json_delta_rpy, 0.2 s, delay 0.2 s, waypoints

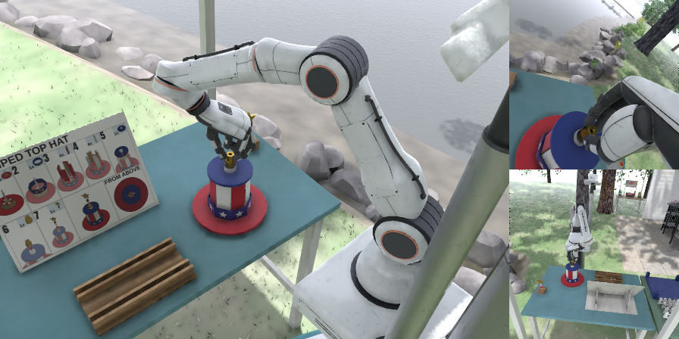R 581 45 1023, 0 -1 -100, -54 -84 0, 12, tips 20 50 176, 33 83 177, 9 83 177, -15 61 80, -31 60 72. Base. Camera -168 661 1857, 53 -51 -68, -66 -75 4

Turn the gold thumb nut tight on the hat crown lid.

{"arm": {"position": {"x": 2.1, "y": -1.8, "z": -1.8}, "rotation": {"roll": -0.1, "pitch": 0.3, "yaw": -50.9}, "grip": 0.00, "thumb": {"thumb_x": 4.7, "thumb_y": 11.0, "thumb_z": -2.8}, "index": {"index_x": -0.5, "index_y": -2.0, "index_z": -0.3}, "middle": {"middle_x": 0.0, "middle_y": -5.8, "middle_z": -2.3}, "ring": {"ring_x": -0.3, "ring_y": 0.4, "ring_z": -0.2}, "little": {"little_x": 1.0, "little_y": -0.8, "little_z": 0.6}}, "base": {"forward": -0.1, "left": 0.7, "turn_left": 0.0}}
